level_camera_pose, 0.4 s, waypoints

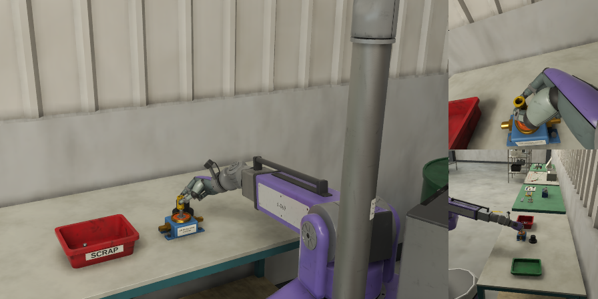R -134 644 1479, -77 62 -16, -20 0 98, 2, tips 15 30 122, 16 62 122, 7 33 70, -8 29 65, -17 31 57. Camera 759, 0 31 95, 100 -1 0
R467661620423562484480500598002t500500500i500500500m500500500r500500500l500500500

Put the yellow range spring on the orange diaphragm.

R467665620423562483480501598000t502515495i502487497r500500499l501500501
